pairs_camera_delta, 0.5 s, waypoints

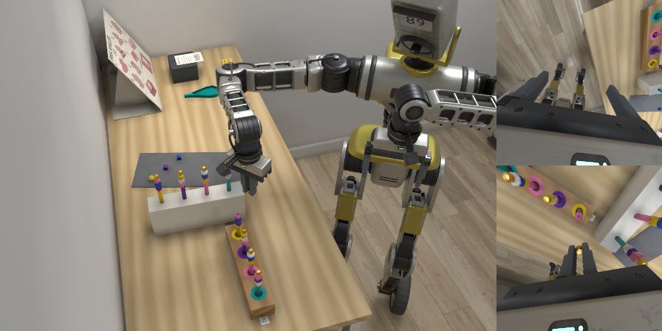R 4 63 1250, 3 72 70, -84 -36 41, 12. L 333 25 1082, 2 72 69, -96 -18 21, 110. Base. Camera 1113, -2 -72 -69

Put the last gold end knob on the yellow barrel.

R: position x=-34 y=+38 z=-11 rotation rx=-0.5 ry=-8.2 rz=-7.1 grip=-4 | L: position x=+0 y=+0 z=+0 rotation rx=+0.1 ry=+0.0 rz=+0.0 | base forward=+0 left=+0 turn_left=+0.0
